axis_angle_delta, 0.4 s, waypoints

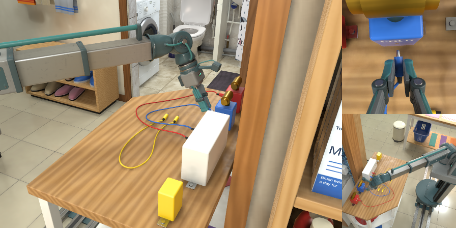R 680 590 57, 46 -1 -89, -2 -100 0, 11. Base. Camera 946 -308 575, -34 79 -51, 91 41 2

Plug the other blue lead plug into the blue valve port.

position: 1.3 0.0 -0.1; rotation: -0.05 -0.05 -1.00 0.1; gripper: 0.0
base: 0.0 0.0 0.0
